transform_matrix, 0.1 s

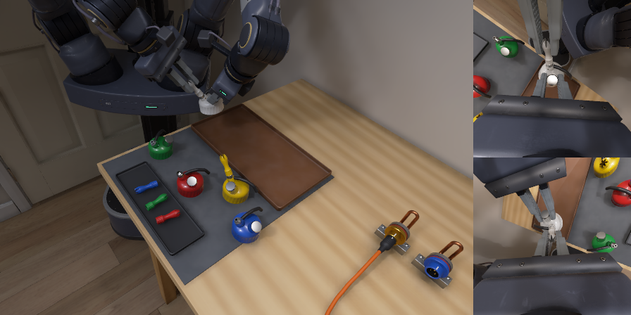R 370 215 166, -16 59 -79, 78 -42 -47, 14. L 373 275 144, -45 -38 -81, -87 38 30, 21. Camera 986 299 545, -71 5 -70, -1 100 8
right matrix: 0.609 0.776 -0.161 0.370 0.690 -0.419 0.591 0.215 0.391 -0.471 -0.791 0.166; gripper: 0.014
left matrix: -0.196 -0.874 -0.445 0.373 -0.839 0.384 -0.385 0.275 0.507 0.299 -0.809 0.144; gripper: 0.021

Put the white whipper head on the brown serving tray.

right matrix: 0.608 0.778 -0.160 0.370 0.690 -0.418 0.591 0.215 0.393 -0.470 -0.790 0.166; gripper: 0.028
left matrix: -0.195 -0.874 -0.445 0.373 -0.840 0.383 -0.384 0.275 0.506 0.298 -0.809 0.144; gripper: 0.000
